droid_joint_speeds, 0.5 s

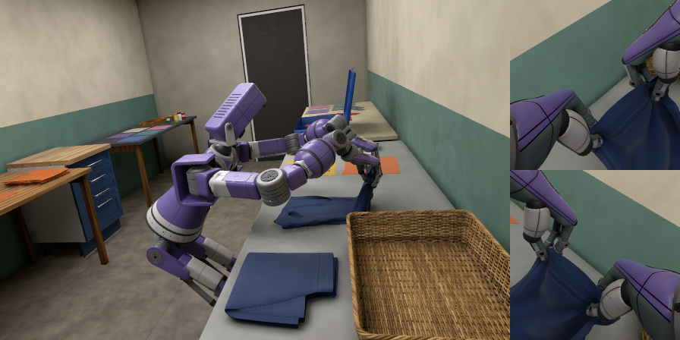R joints 126 28 -71 81 -118 69 -141, 696 -56 141, 12 11 -99, 96 24 15, 0, tips 15 39 125, 21 55 126, 4 52 126, -12 47 122. L joints 123 27 -63 79 59 -73 35, 704 70 150, 13 -11 -99, -96 24 -15, 0, tips 15 -40 123, 19 -54 125, 5 -53 125, -13 -48 122. Torso joints 255. Base. Camera 597 -1370 608, -23 93 -28, 97 21 -12

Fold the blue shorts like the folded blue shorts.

[-0.09, -0.13, -0.04, -0.32, 0.02, -0.15, -0.17, 1.00, 0.000, 0.000, 0.000, 0.000, 0.000, 0.000, 0.000, 0.000, 0.000, 0.000, 0.000, 0.000, -0.10, -0.12, -0.02, -0.31, -0.03, 0.18, -0.17, 1.00, 0.000, 0.000, 0.000, 0.000, 0.000, 0.000, 0.000, 0.000, 0.000, 0.000, 0.000, 0.000, 0.000, 0.000, 0.000, 0.000]
